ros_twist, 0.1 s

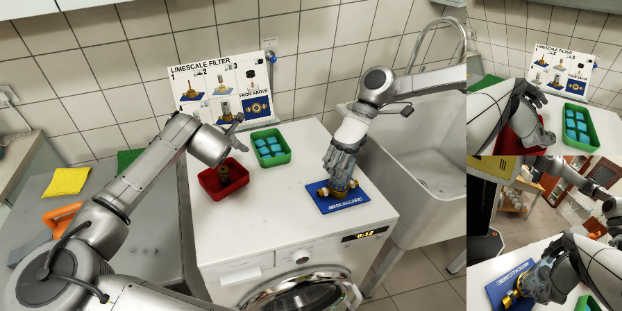R 564 34 130, 1 1 -100, -57 82 0, 63, tips 12 12 134, 25 91 135, 7 90 136, -11 91 131. L 671 330 185, 40 -56 -73, -82 -58 0, 60, tips 12 -13 134, 25 -89 136, 7 -89 135, -11 -89 132. Base. Camera 69 350 663, 75 -1 -66, -10 -99 -10

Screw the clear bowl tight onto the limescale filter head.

right_twist: {linear: {x: 0.005, y: 0.003, z: 0.003}, angular: {x: 0.04, y: -0.04, z: 1.90}}
right_gripper: {position: 0.063}
right_thumb: {thumb_x: 0.000, thumb_y: 0.000, thumb_z: 0.000}
right_index: {index_x: 0.000, index_y: 0.000, index_z: 0.000}
right_middle: {middle_x: 0.000, middle_y: 0.000, middle_z: 0.000}
right_ring: {ring_x: 0.000, ring_y: 0.000, ring_z: 0.000}
left_twist: {linear: {x: 0.004, y: 0.003, z: -0.004}, angular: {x: 0.00, y: 0.00, z: 0.00}}
left_gripper: {position: 0.059}
left_thumb: {thumb_x: 0.000, thumb_y: 0.000, thumb_z: 0.000}
left_index: {index_x: 0.000, index_y: 0.000, index_z: 0.000}
left_middle: {middle_x: 0.000, middle_y: 0.000, middle_z: 0.000}
left_ring: {ring_x: 0.000, ring_y: 0.000, ring_z: 0.000}
cmd_vel: {linear: {x: 0.000, y: 0.000}, angular: {z: 0.00}}
